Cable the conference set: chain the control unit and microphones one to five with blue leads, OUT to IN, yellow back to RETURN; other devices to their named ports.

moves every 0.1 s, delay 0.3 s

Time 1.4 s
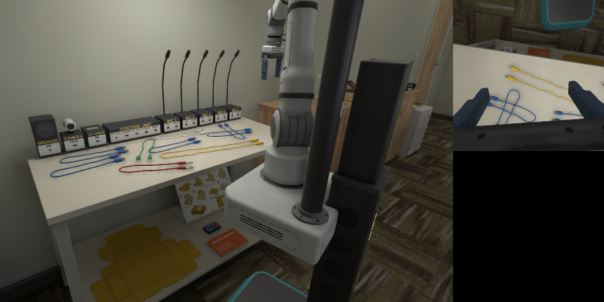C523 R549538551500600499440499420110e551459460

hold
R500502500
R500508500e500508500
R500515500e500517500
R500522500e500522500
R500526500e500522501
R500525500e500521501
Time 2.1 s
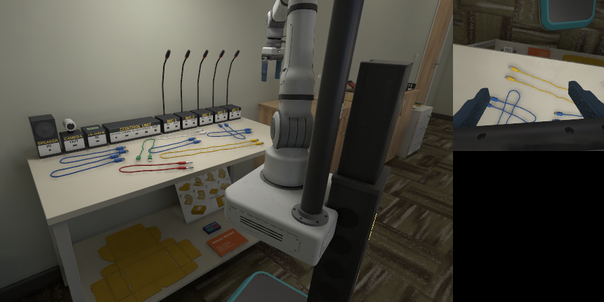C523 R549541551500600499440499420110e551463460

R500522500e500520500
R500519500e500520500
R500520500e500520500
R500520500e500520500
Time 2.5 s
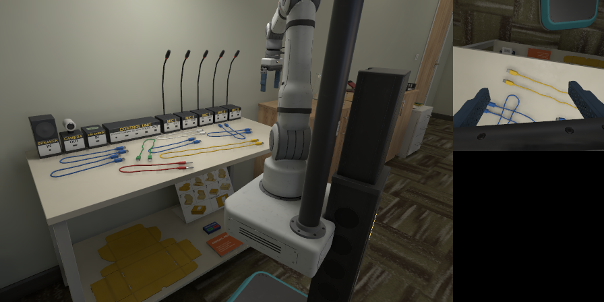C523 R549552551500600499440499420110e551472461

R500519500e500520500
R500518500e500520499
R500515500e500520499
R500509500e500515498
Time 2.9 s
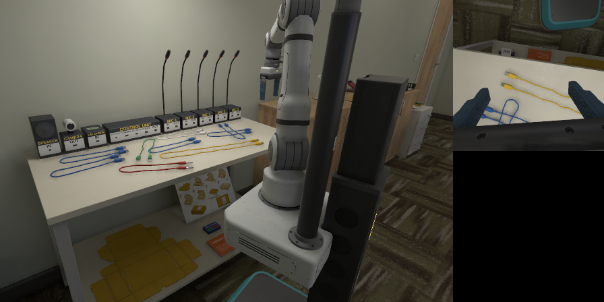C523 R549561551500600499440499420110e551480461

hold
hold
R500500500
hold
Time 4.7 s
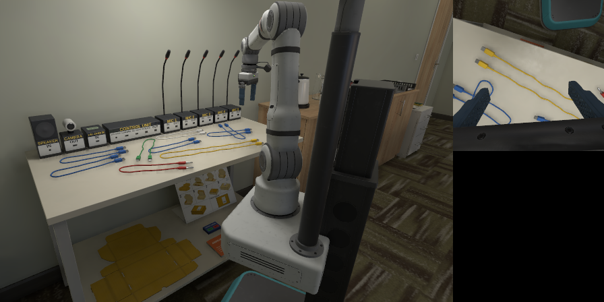C523 R519565549500600499458499409110e540486461

B515503607
R499500500500499500500 B515504612
B515504612
B516505613
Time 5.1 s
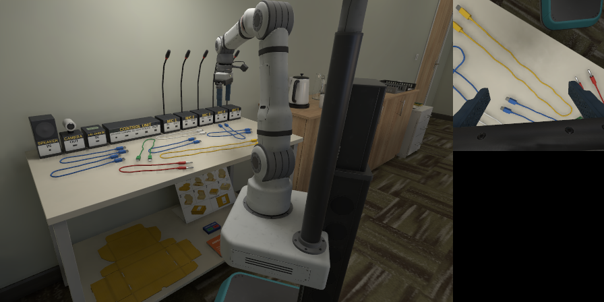C523 R491565540500600499478499403110e529486458

R500500499 B516506615
B515506616
B516509611
B516509605
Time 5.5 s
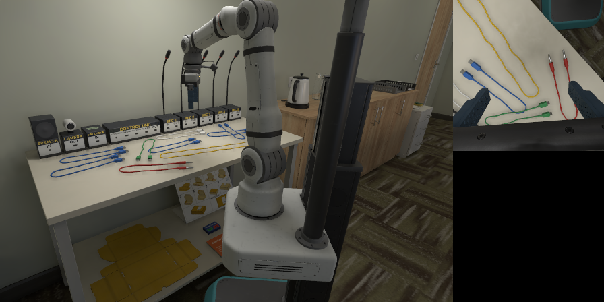C523 R456565520501600499508499400110e518486453

B513507602
B515512593
B515511583
B511508578
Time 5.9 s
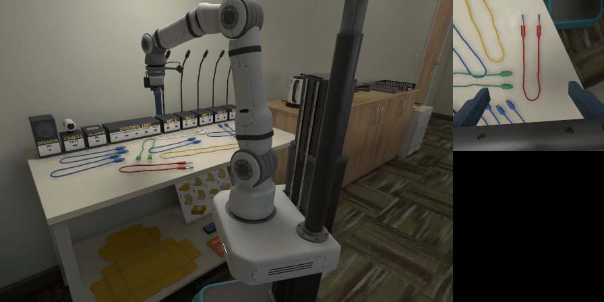C523 R433565496501600499532499405110e508486444

R502501505 B512513570
B510512565
B507511565
B508515556
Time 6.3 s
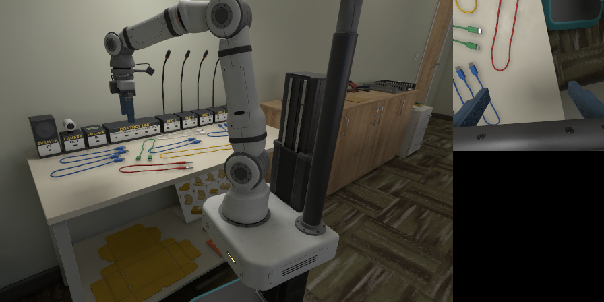C523 R413565461501600500556500417110e500486434

B506514551
R500500504500501500500 B506514549
B506516542
B505515534
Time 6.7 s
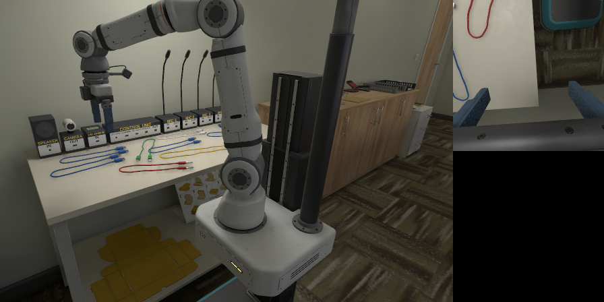C523 R407565442501600500568499427110e497486427

B503516528
B503516522
B502516517
R500500502
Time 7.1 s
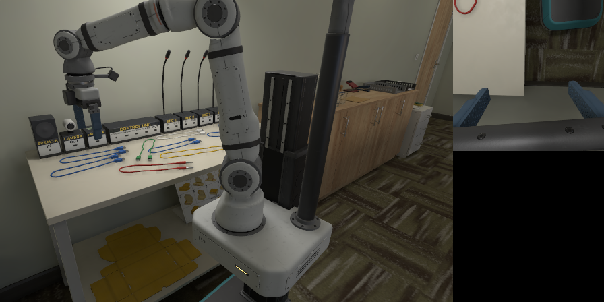C523 R405565431501600500573500432110e495486423

hold
hold
hold
B500500500
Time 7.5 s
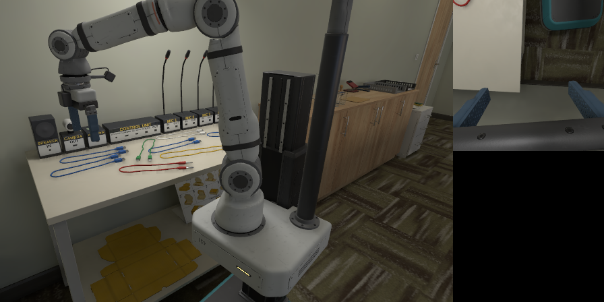C523 R405565429501600500575500433110e495486422

B495500496
B486500487
B475501475
R501499502 B465500468
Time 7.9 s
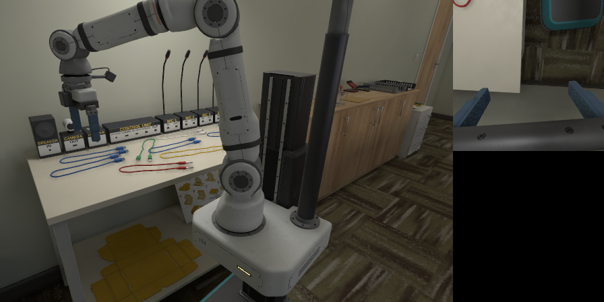C523 R405565429501600500574500433110e496486423

B460500463
R501500501 B461499460
B468499462
B479500471
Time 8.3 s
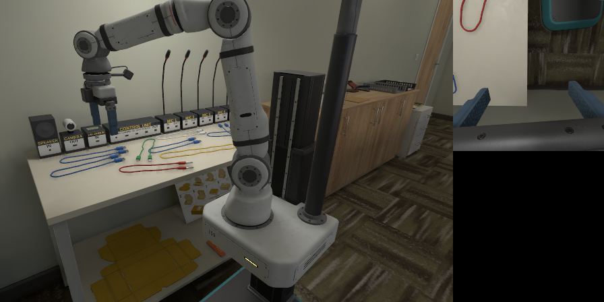C523 R418565451501600500569500427110e506486435

B491500484
R498501498 B493501494
B485502496
B475501499
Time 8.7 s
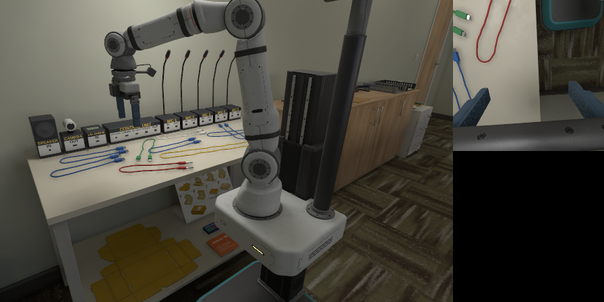C523 R424565463501600500565499424110e512486444

B467500504
B460500506
B454499506
B449499506
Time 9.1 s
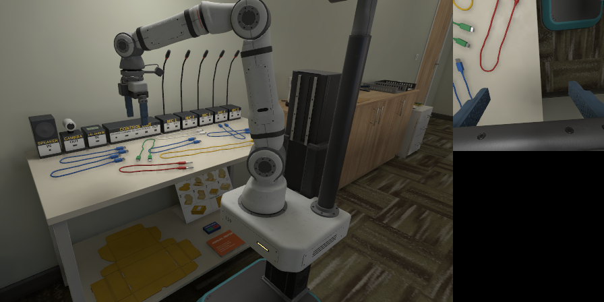C523 R433565471501600500564500423110e520486450

B447499506
B447499507
B449498507
B452498507
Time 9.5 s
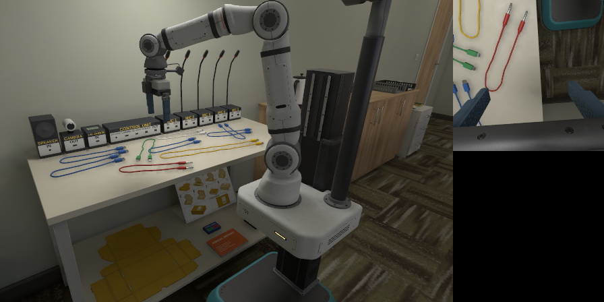C523 R450565485501600500564500423110e536486463

B457498506
B464498504
B472498503
B481497501
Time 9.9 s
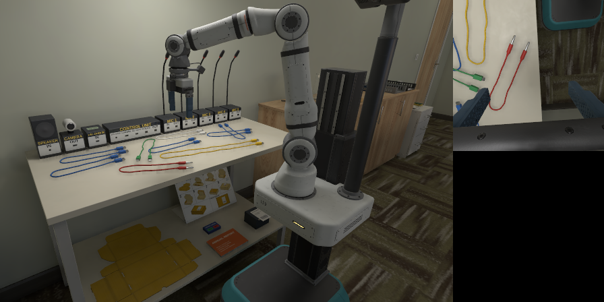C523 R464565496501600500564500423110e552486476

R499500499 B491497500
hold
hold
hold
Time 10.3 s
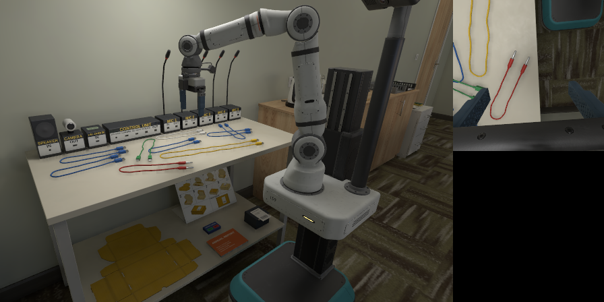C523 R470565500501600500565500424110e559486481

R502504511500505501460 B500500500
R503509523499511501460
R505514536499516501460
R506517543499520502460
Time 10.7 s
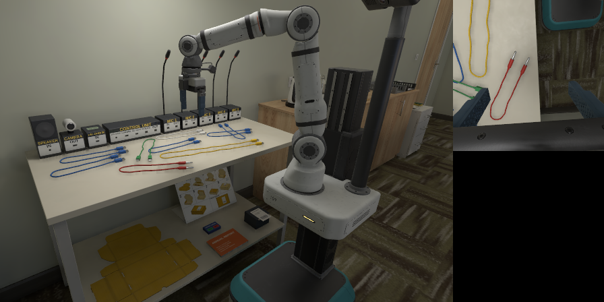C523 R471566503500600500561500421109e559486482

R507519547499522502460
R507519549499522502460
R506519548500522503460
R506519548500522503460
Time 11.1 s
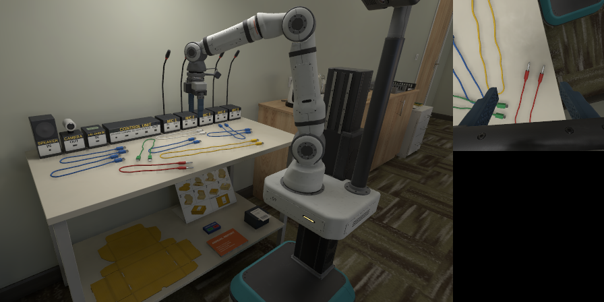C523 R473572519498600498539499408077e556487486

R507519548500522502460
R507519549501522502500
R507519549501523503500
R507518549501523503500
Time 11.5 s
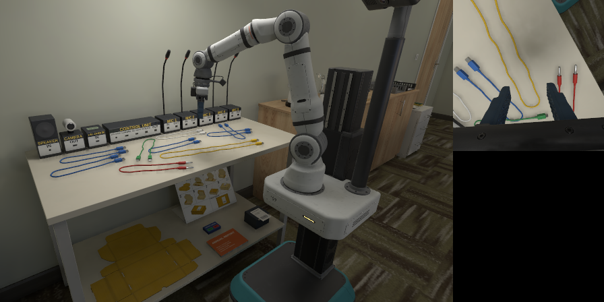C523 R475581540494600498507499400041e552489494

R506519549501522502500
R506519548501522502500
R507519548502523502500
R507519549502523503500
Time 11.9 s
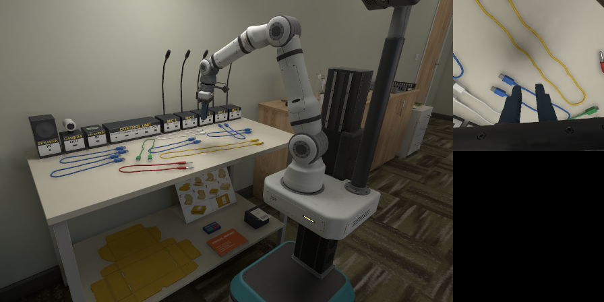C523 R477589561490599502473499404019e547493504

R507519549502522503500
R507520549502522502500
R506521546502521501500
R505522541502519501500
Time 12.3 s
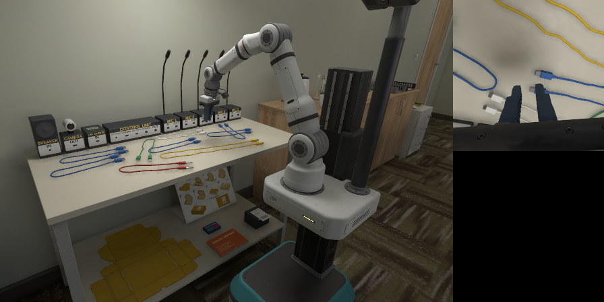C523 R480598582488599507442499418019e543499516

R504521528502513501500
R502519514502507501500
R500511504
hold
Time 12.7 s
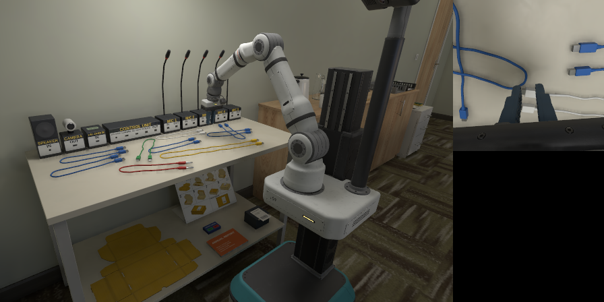C523 R482607599489599513423500437019e539506527

R500499500500500500500
R500499500
R500501500
R498508500500503500500
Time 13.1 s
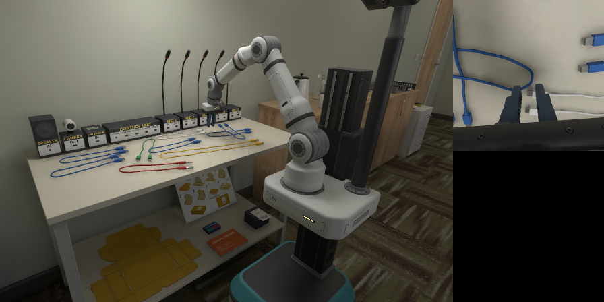C523 R482610601489598514421500439019e538507528

R496516501500506500500
R496521501500507500500
R497521501500506500500
R498517500
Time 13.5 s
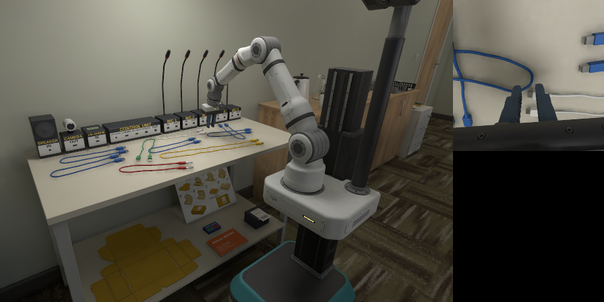C523 R481613601490598514418500442019e537509529

R499514500
R500508499
hold
hold
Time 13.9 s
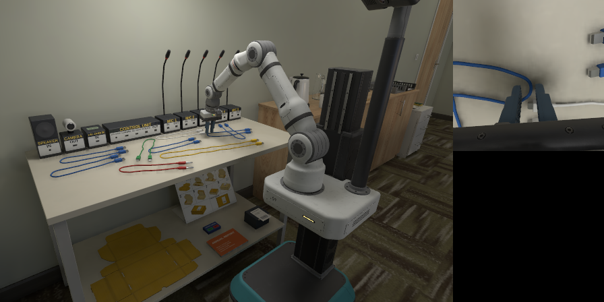C523 R480621601491598515415500447019e534512532

hold
R500500501500500500481
hold
R500500500
hold
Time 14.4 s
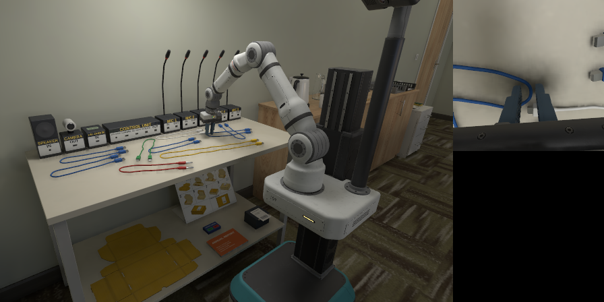C523 R480622601491598515416500447019e534512532

hold
hold
R500498500
R501488500
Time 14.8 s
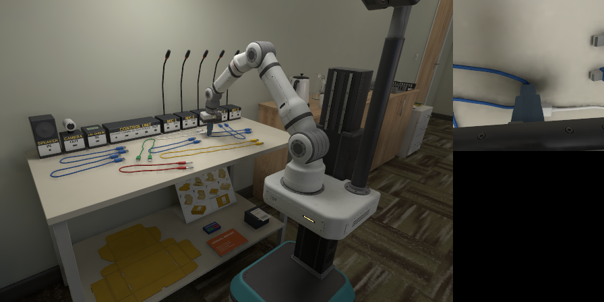C523 R480622601491598515415500447000e534512532

R502476501
R505464502
R507458503
R508453503
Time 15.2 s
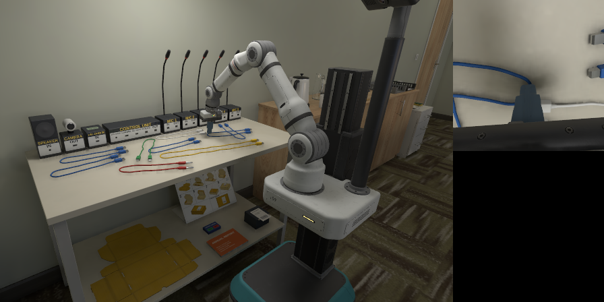C523 R481615601490598515416500446000e536510530

R509452503
R510453503
R511454504
R512454504
